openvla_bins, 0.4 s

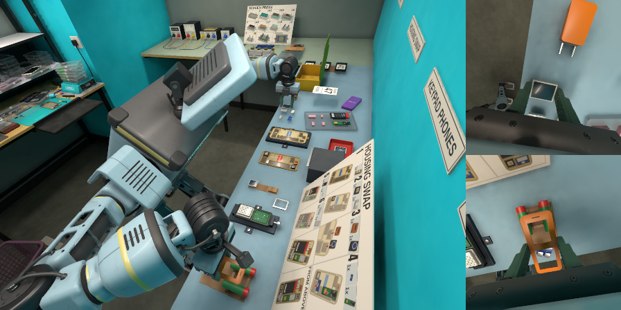R -29 273 578, 11 74 66, -40 64 -65, 49. L 285 -265 1233, 10 73 67, 91 20 -36, 43. Base. Camera 672, -10 -74 -67

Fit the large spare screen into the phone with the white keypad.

128 128 128 128 128 128 91 128 128 129 128 128 128 135 128 128 128
